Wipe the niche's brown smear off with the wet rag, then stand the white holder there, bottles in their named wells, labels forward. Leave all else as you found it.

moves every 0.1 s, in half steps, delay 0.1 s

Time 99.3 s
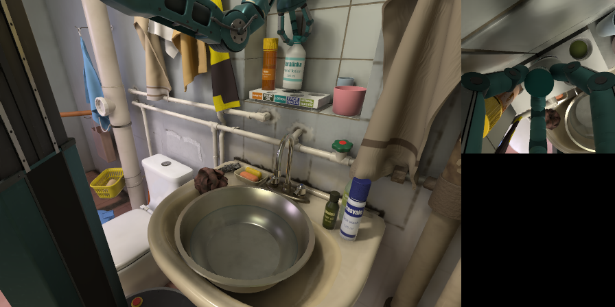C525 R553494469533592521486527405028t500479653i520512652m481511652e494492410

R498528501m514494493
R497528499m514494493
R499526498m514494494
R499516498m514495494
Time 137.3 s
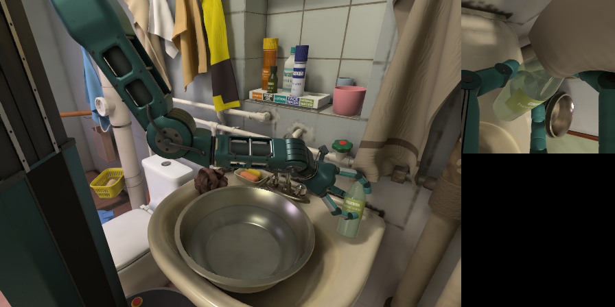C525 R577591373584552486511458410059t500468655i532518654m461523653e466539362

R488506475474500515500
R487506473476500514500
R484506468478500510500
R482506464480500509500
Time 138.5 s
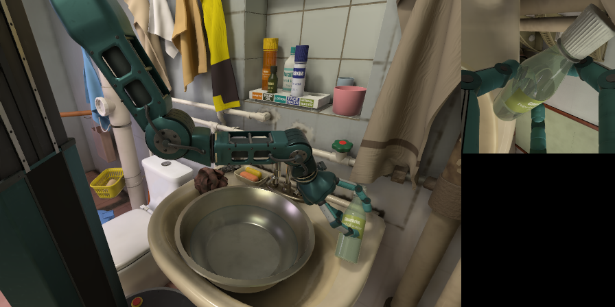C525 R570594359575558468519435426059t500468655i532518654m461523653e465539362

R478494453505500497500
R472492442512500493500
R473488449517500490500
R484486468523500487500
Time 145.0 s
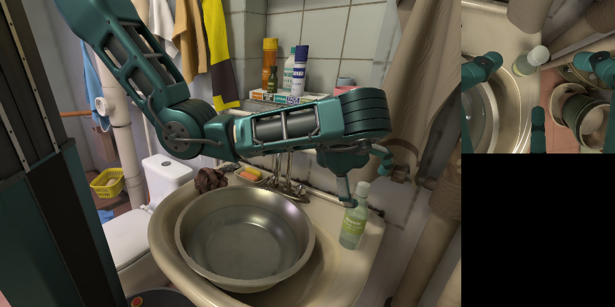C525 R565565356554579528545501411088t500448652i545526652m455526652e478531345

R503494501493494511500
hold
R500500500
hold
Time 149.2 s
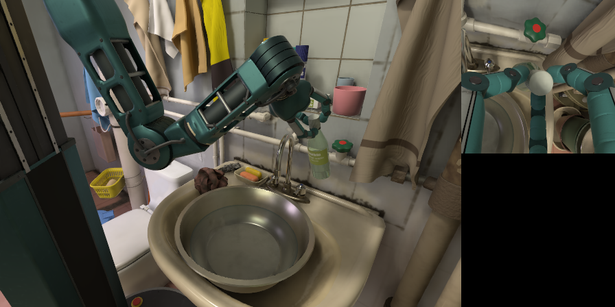C525 R545538382571559539547503412023t500480652i517510652m483510652e459542355

R461418557524498477500i490493495m511491494
R469416559520500479500i490492494m511491494
R479414560515500482500i490492494m511491494
R495412563509498488500i490492494m511491494
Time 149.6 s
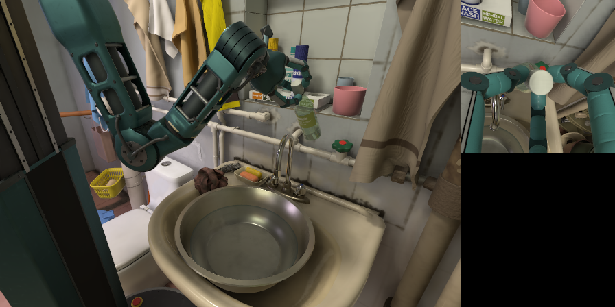C525 R537520394578540547548509413023t500480652i517510652m483510652e452544358

R511412563502498496500i490492494m511491494
R529414562495500503500i491492494m510491494
R544420560486500508500i491492494m510491494
R553424560480498514500i491492495m510491494
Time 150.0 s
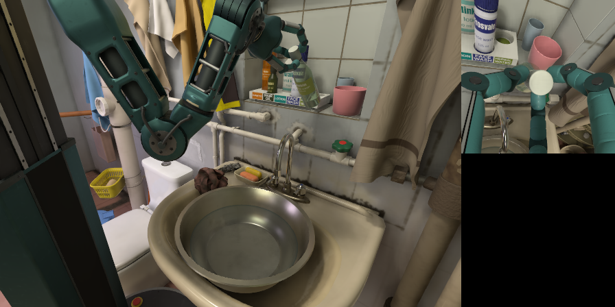C525 R538502408580537548548509413023t500480652i517510652m483510652e467539363

R557424559478498515500i491492495m510491494
R559434563478500517500i491492495m510491494
R557454567478500522500i491492494m510491494
R552476567480500525500i491492494m510490494
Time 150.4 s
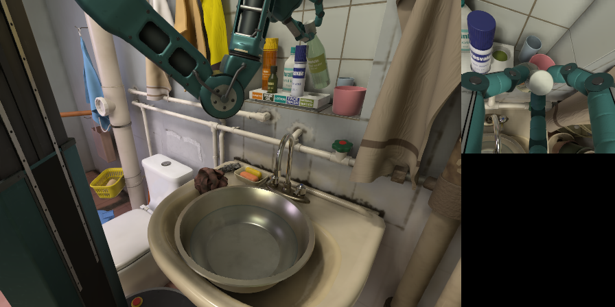C525 R550487421574553542548501413023t500480652i517510652m483510652e493518376

R549496566484500525500i491492495m510490494
R547512565487500526500t500511495i491492495m510490494
R547518565487500526500i492492495m510490494
R546520564485500527500i492492495m510490494
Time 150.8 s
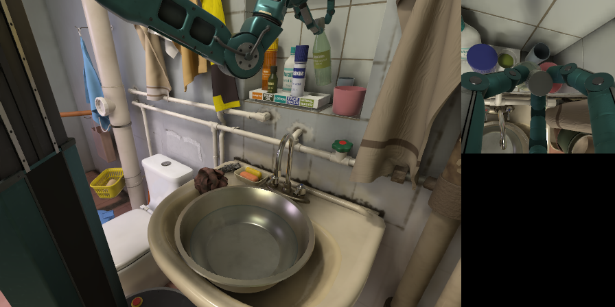C525 R562486436560573533548500412023t500480652i517510651m483510652e503498390

R545520562487500526500i492492495m510490494
R539518556490500522500i492492495m510490494
R530514545491500517500i492492496m509490494
R519510526494498510500i492492496m509490494
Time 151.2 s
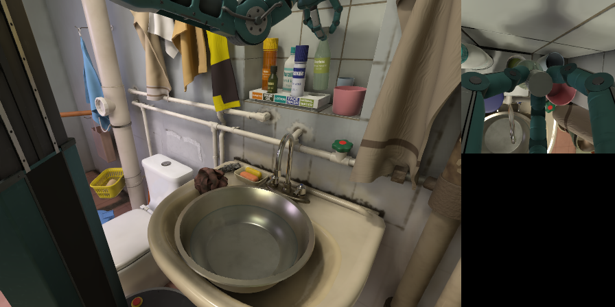C525 R569490448546585526548500412022t500480652i516510651m483510652e506484396

R509504508i492492496m509490494
Ri492492496m509490495
Ri492492496m509490495
Ri493492496m509490495
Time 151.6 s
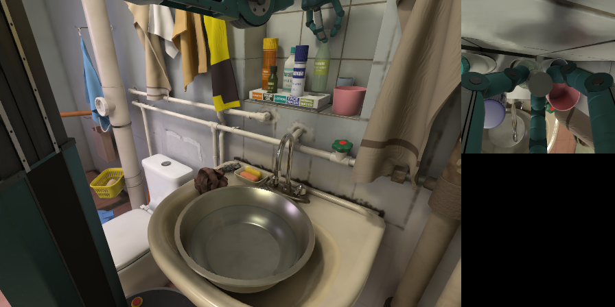C525 R572491451542588524549500413022t500480652i516510651m483510652e507478398

Rt500511495i493492496m510490494
R501502502i493492496m509490494
R499512503502502503500i493492496m509490494
R498522501502502508500i493492496m509490494
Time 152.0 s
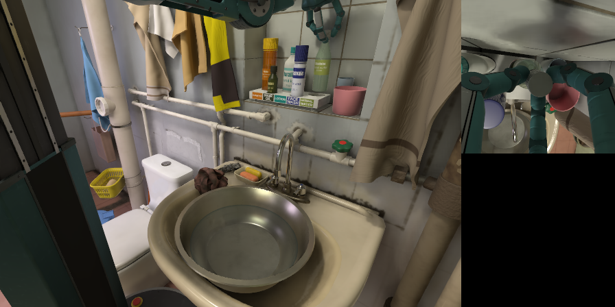C525 R572492451542587524549500413022t500480652i517510651m483510652e507478398

R499530498t500512495i493492496m509490494
R500530500i493492496m509489494
R500532500i493492496m509489494
R498526501t500511495i493492496m509489494
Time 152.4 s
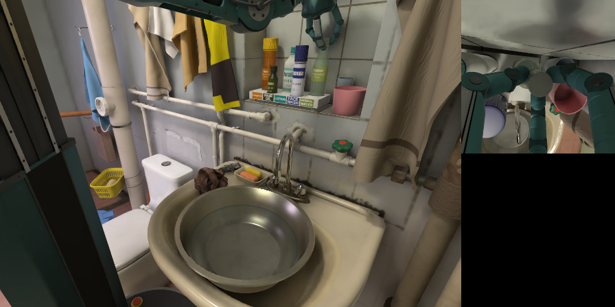C525 R572498451539589524548503412022t500480652i517510651m483510652e507480397

R497516499i493492496m509489494
Ri493492496m509489494
Ri493492496m509489494
Ri493492496m509489494
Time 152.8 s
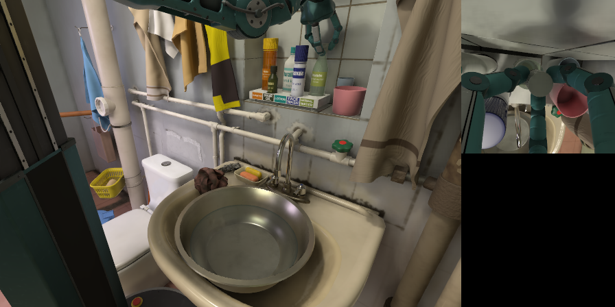C525 R571501452540589524548503412022t500480652i517510651m483510652e506483397

R503504501t500508496i495494497m506493496
Rt500502499i499498499m502498499
Rt500499500i501500500m499500500
Rt500499500m499501500
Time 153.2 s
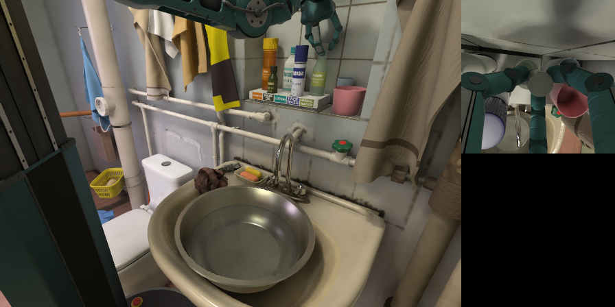C525 R572501452540589524548503412023t500480652i517510651m483510652e506483397

Rt500498500i501501500m498501500
Rt500498500i502501500m498501500
Rt500494500i506503500m494503500
Rt500491500i508505500m492505500
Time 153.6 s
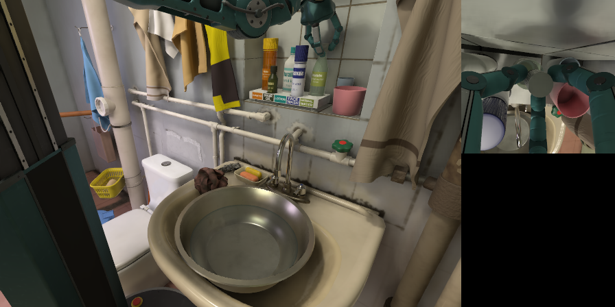C525 R572502452539589524548503412029t500477652i519511651m481511652e506483397

Ri507504501
Rm495503501
hold
Ri501501500
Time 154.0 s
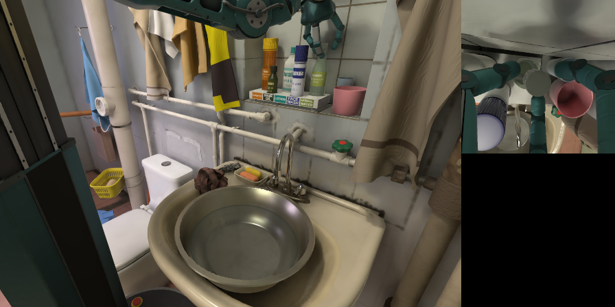C525 R572502452539589524548503412046t500468652i526515652m473515652e506483397

hold
hold
R489480488
R474458475501500497500
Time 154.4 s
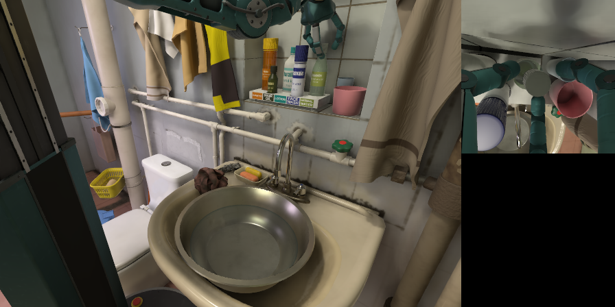C525 R572501451539589524548503412047t500468652i527516652m473516653e506483397

R458444467507500492500
R445444460511500487500
R446462457516500479500
R453484458520502475500
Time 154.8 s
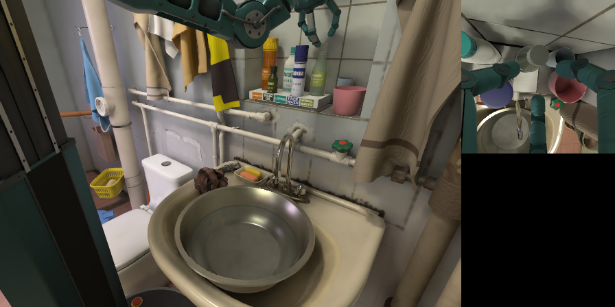C525 R564491446544585528548504413047t500468652i527516652m473516653e505490394

R459504461524502473500
R466512464525500472500
R466516462524500473500
R464516458523502471500
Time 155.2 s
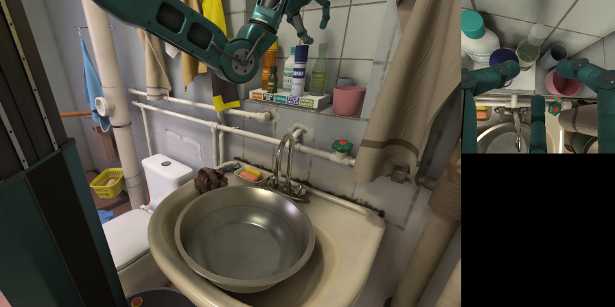C525 R555490437562566542549509413047t500468652i527516652m473516653e495513384

R452520449520502470500
R444524438515502473500
R440524431503502482500
R441522433492502491500
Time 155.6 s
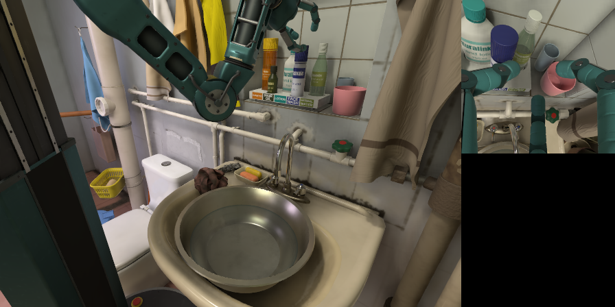C525 R546493427573548548550510414047t500468652i527516652m473516653e484526376

R452516445486502496500
R466512462485500502500
R484508479
hold
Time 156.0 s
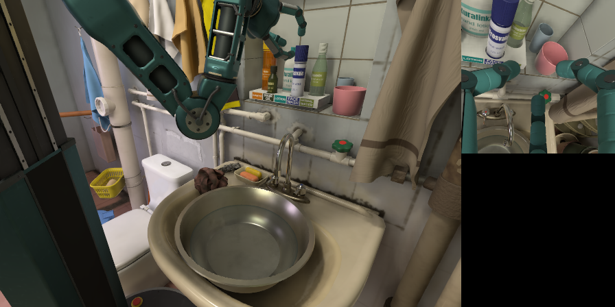C525 R535497415576548544549502413047t500468652i527516652m473516653e479531370

hold
hold
hold
hold
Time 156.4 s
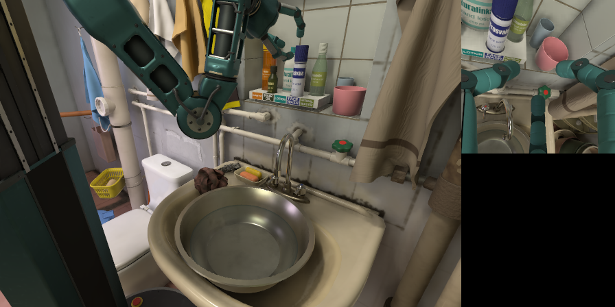C525 R535497414575549543550501413047t500468652i527516652m473516653e479531370

hold
hold
hold
hold
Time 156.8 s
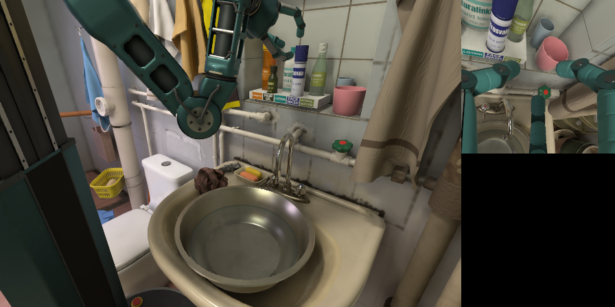C525 R535497414575549543550501413047t500468652i527516652m473516653e479531370

done
